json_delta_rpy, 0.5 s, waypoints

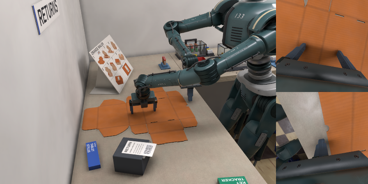R 311 -35 23, 1 0 -100, 100 0 1, 0. L 571 17 18, 0 -42 -91, -100 0 0, 105. Base. Camera 674 1203 681, -6 -90 -43, -99 11 -8

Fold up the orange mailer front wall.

{"right": {"position": {"x": 6.6, "y": 0.3, "z": -14.8}, "rotation": {"roll": 0.0, "pitch": 0.1, "yaw": 0.0}}, "left": {"position": {"x": -1.2, "y": 0.0, "z": -14.7}, "rotation": {"roll": 0.5, "pitch": -0.3, "yaw": 0.1}, "grip": 0.95}, "base": {"forward": -0.1, "left": 0.0, "turn_left": 0.0}}
